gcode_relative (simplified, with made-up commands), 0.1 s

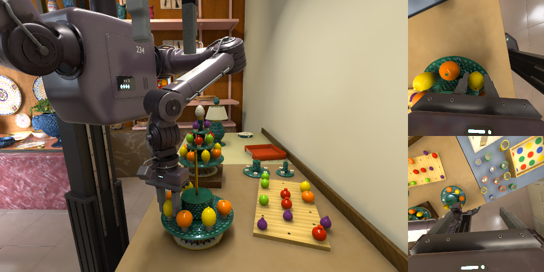R 393 -206 1352, 0 0 -100, 0 -100 0, 110. L 272 -68 962, 0 0 -100, -100 5 0, 33. Base. Camera 562 -474 1290, -39 89 -25, 92 40 -2

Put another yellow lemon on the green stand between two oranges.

T2 G91 G1 X0.0 Y0.0 Z0.0 A0.0 B0.0 C0.0 S44.3
